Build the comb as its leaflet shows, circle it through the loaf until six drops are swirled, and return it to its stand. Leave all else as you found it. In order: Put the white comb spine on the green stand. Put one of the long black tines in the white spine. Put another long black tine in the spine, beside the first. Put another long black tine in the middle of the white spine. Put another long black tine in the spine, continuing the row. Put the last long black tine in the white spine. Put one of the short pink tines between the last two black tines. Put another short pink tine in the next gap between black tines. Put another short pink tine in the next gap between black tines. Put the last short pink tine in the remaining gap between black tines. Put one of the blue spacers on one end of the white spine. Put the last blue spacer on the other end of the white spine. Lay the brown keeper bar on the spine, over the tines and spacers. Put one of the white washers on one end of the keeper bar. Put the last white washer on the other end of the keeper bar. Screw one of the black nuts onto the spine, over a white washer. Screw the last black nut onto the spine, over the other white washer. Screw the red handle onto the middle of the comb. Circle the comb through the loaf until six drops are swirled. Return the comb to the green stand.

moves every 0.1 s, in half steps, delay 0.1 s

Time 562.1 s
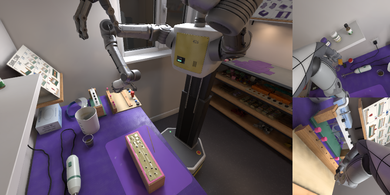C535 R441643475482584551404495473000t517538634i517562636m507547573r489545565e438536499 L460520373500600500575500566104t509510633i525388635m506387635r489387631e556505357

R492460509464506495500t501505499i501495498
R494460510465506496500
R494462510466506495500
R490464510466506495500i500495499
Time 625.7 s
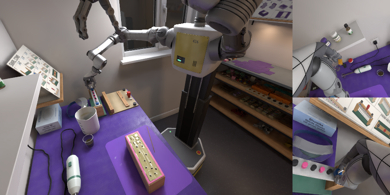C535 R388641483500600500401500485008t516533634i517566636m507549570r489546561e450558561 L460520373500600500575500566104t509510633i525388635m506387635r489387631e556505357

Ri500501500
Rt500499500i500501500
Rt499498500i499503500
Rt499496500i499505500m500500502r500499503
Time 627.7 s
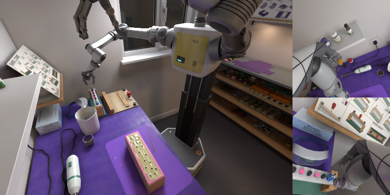C535 R389630484500600500401500485031t513519636i517584638m506548598r489544571e451552563 L460520373500600500575500566104t509510633i525388635m506387635r489387631e556505357

Rt496476496i506523496m501557526
Ri505513497m503533506
Rm503515500
Rt500499500i502501500
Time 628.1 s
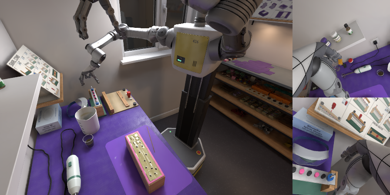C535 R389630483500600500401500485104t509490633i524613635m506608635r489544571e451552563 L460520373500600500575500566104t509510633i525388635m506387635r489387631e556505357

hold
R509498500500498500500t501505501i500498501m500497500
R535498504500494500500t501509501i500495501m500493500
R563496506502490501500t502510500i500492500m500490500
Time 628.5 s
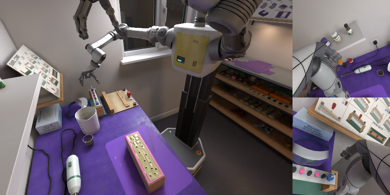C535 R390630484500600500401500484101t509493634i525611635m507610635r489544571e451551564 L460520373500600500575500566104t509510633i525388635m506387635r489387631e556505357

R587496508502486501500t502510500i500490500m500489500
R601498509500482500500t502510500i500490499m500489500
R605504509499480497500t502510500i500490500m500489500
R603516510501480498500t502510500i500490500m500490500
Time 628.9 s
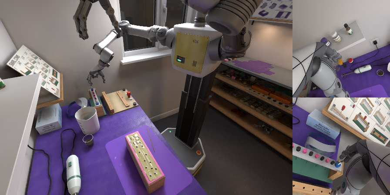C535 R408630485499600500404499473074t511507634i525597635m507596635r489544571e456544571 L461520373500600500575500566104t509510633i525388635m506387635r489387631e556505357

R598534509501482498500t502510500i500490500m500490500
R590550507499484497500t502510500i500490500m500490500
R583562508499486497500t501509500i500490500m500490500
R576570508501488498500t500502500i500495500m500495500
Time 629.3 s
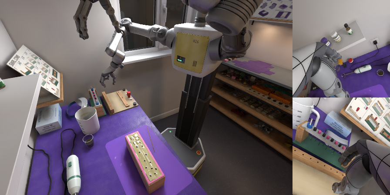C535 R428639487500600500408500460048t513519634i525584635m507583635r489544571e459546574 L460520373500600500575500566104t509510633i525388635m506387635r489387631e556505357

R569576509500490500500t500502500i500495500m500497500
R560576511500492500500t500499500i500499500
R544566511t500505499i500497499m500497499r500500498
R529550510500498500500t500501500i500499500m500499500r500499500
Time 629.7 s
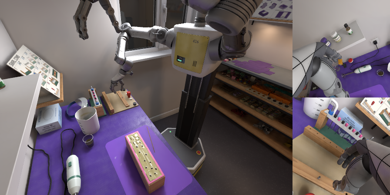C535 R442655489500600500411500454041t514521634i525579635m507578635r489544571e459557574 L460520373500600500575500566104t509510633i525388635m506387635r489387631e556505357

R516528504
Rt500504500i500498500m500498500r500500499
Rt500501500i500499500m500501500r500501500
Rm500501500
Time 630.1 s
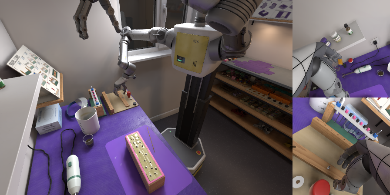C535 R444661490500600500411500454035t514525634i525577635m507576635r489543570e459560574 L460520373500600500575500566104t509510633i525388635m506387635r489387631e556505357

R502500501i500501500r500500501
R502508501
R504516500
R504518500
